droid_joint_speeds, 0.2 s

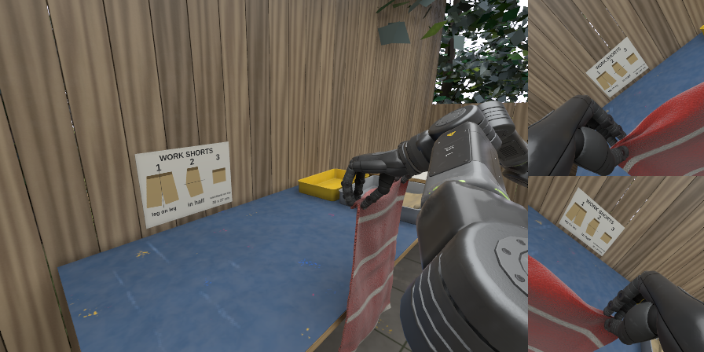R joints 103 36 -63 109 50 -94 61, 570 -129 294, 34 0 -94, 94 0 34, 1, tips 15 35 125, 25 49 125, 3 51 126, -13 47 122, -27 49 109. L joints 115 37 -79 109 55 -87 70, 567 109 293, 36 0 -93, -93 1 -36, 4, tips 15 -29 124, 22 -49 125, 3 -48 126, -13 -47 122, -28 -49 109. Torso joints 197. Base. Camera 315 612 491, 71 -65 -26, -68 -73 -3

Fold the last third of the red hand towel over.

[-0.17, 0.01, -0.16, -0.09, -0.05, 0.18, 0.02, 1.00, 0.000, 0.000, 0.000, 0.000, 0.000, 0.000, 0.000, 0.000, 0.000, 0.000, 0.000, 0.000, 0.000, 0.000, 0.000, -0.17, 0.01, -0.16, -0.04, -0.06, 0.15, 0.04, 0.99, 0.000, 0.000, 0.000, 0.000, 0.000, 0.000, 0.000, 0.000, 0.000, 0.000, 0.000, 0.000, 0.000, 0.000, 0.000, 0.003, 0.000, 0.000, 0.00]
